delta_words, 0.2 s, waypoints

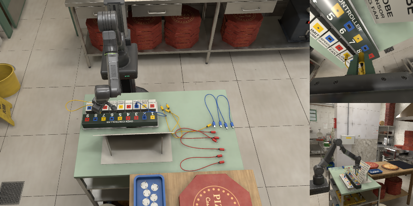R -343 1369 925, -24 96 13, -43 2 -90, 14. Base. Camera 1536, -1 81 58, 100 1 0

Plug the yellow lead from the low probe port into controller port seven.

R right 16 down 25 away 2 tipaway 4 tipleft 9 close 14 B500500500
